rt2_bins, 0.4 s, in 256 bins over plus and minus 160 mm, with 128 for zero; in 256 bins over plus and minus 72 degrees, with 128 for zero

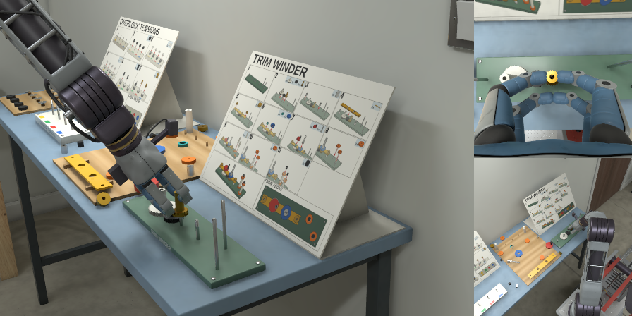R -80 -439 876, -1 -49 -87, -100 0 1, 10, tips 18 -14 131, 18 12 131, -18 6 128, -18 -6 128. Base. Camera -1006 -37 1335, 81 -47 -35, -51 -86 -4

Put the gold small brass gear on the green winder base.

0 128 128 111 128 128 128 255 128 128 128 128 128 128 128 128 128 128 128 128 128 128 128
